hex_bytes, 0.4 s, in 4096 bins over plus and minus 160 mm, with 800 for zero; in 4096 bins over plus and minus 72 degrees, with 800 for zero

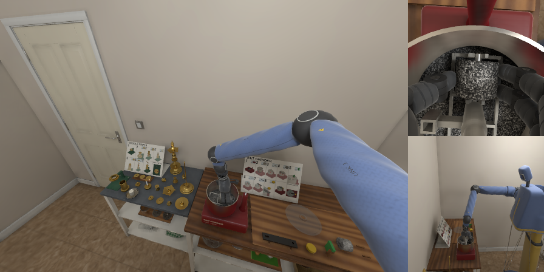R 159 790 565, 26 96 -8, -25 -1 -97, 50, tips 0 -36 176, 15 36 178, -15 37 178. Base. Camera 1761, 0 50 87, 100 0 0

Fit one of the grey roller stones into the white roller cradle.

80680080B800800800A3B80063E89A80097286680098C867800800800
